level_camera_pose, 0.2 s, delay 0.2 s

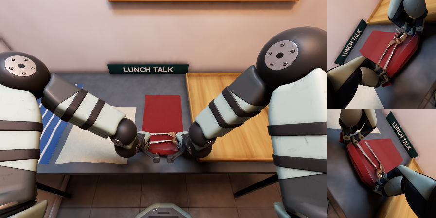R 70 599 253, 0 99 -13, -21 13 97, 0, tips 13 29 106, 18 40 105, 3 41 106, -10 38 103. L -70 599 254, 1 99 -13, -20 -13 -97, 0, tips 15 -32 105, 19 -43 106, 6 -39 105, -11 -38 102. Base. Head 0 53. Camera 651, 0 79 61, 100 0 0
R517650313500599487479513597000t500500500i500500500m500500500r500500500 L482650314501599487480487403000t500500500i500500500m500500500r500500500 B500500500 E500500

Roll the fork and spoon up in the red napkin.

R517650313500599486479514597000t502528488i497486493m501491496r500501500 L482650314501599486480487403000t501475489i497515493m498507496
